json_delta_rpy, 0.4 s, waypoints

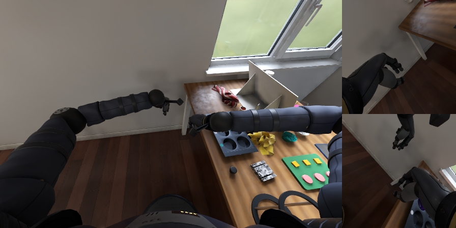R 462 -119 125, 0 0 -100, 91 42 1, 6, tips 15 32 125, 16 62 126, 6 44 75, -10 40 66, -21 39 59. L 601 32 122, -1 0 -100, -99 14 1, 17, tips 15 -31 124, 24 -62 125, 6 -63 125, -10 -40 66, -22 -39 59. Base. Head 0 49. Camera 132 0 637, 66 0 -75, 0 -100 0

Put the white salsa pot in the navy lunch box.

{"right": {"position": {"x": -2.4, "y": -0.9, "z": 0.8}, "rotation": {"roll": 0.0, "pitch": -0.2, "yaw": 0.0}, "thumb": {"thumb_x": 0.1, "thumb_y": -0.2, "thumb_z": 0.0}, "index": {"index_x": -0.1, "index_y": 0.4, "index_z": 0.1}, "middle": {"middle_x": -0.1, "middle_y": 0.0, "middle_z": -0.4}, "ring": {"ring_x": -0.1, "ring_y": 0.0, "ring_z": 0.3}, "little": {"little_x": -0.4, "little_y": 0.0, "little_z": 0.4}}, "left": {"position": {"x": -1.9, "y": -0.4, "z": 1.5}, "rotation": {"roll": 0.1, "pitch": -0.1, "yaw": 0.9}, "grip": 0.18, "thumb": {"thumb_x": -0.1, "thumb_y": -0.1, "thumb_z": 0.0}, "index": {"index_x": 0.0, "index_y": 0.9, "index_z": 0.0}, "middle": {"middle_x": 0.0, "middle_y": 0.8, "middle_z": 0.0}, "ring": {"ring_x": -0.1, "ring_y": -0.1, "ring_z": -0.5}, "little": {"little_x": 0.2, "little_y": 0.0, "little_z": 0.0}}, "base": {"forward": 37.8, "left": 0.3, "turn_left": 1.0}}
